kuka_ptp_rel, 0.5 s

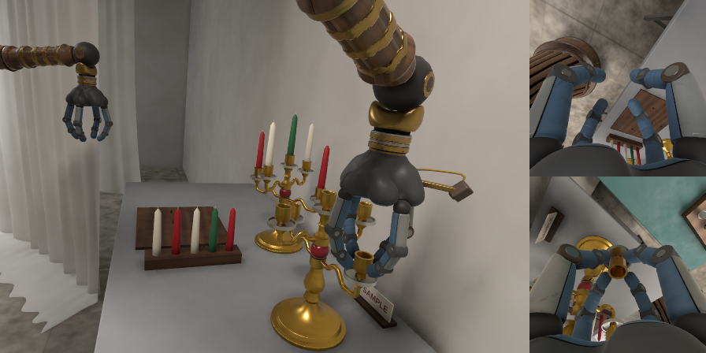R joints 81 88 -110 81 92 -70 -153, 574 -717 228, -1 1 -100, -89 46 2, 39, tips 0 -29 179, 29 0 179, 0 30 179, -29 0 178. L joints 84 66 -100 132 66 -98 -83, 471 359 259, 0 0 -100, 66 75 0, 59, tips 0 40 179, 39 0 179, 0 -39 179, -39 0 179. Torso joints 467. Camera 93 -936 468, 69 68 -24, 71 -69 11

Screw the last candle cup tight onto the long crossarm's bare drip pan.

R: PTP_REL {A1 0.01, A2 -0.20, A3 0.35, A4 -0.05, A5 -0.19, A6 -0.50, A7 -5.93}
R: GRIP(39.6)
L: GRIP(59.3)
